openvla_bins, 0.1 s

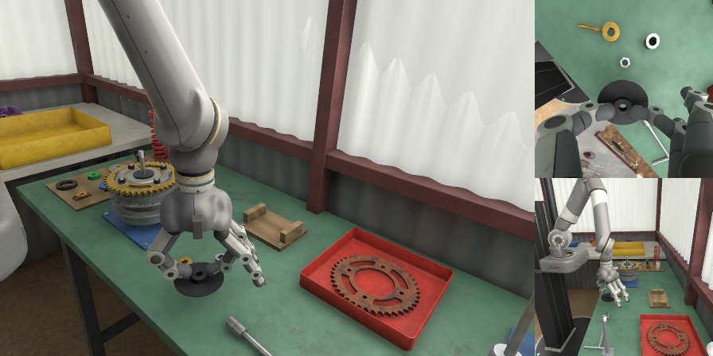R -119 169 619, -4 90 44, 98 -6 21, 24, tips 0 -26 158, 30 100 173, 0 21 160, -30 101 173. Base. Camera 1243, 5 -90 -44

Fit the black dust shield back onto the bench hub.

120 113 135 127 133 130 14 128 128 128 128 128 128 128 128 128 128 127 128 128 128 128
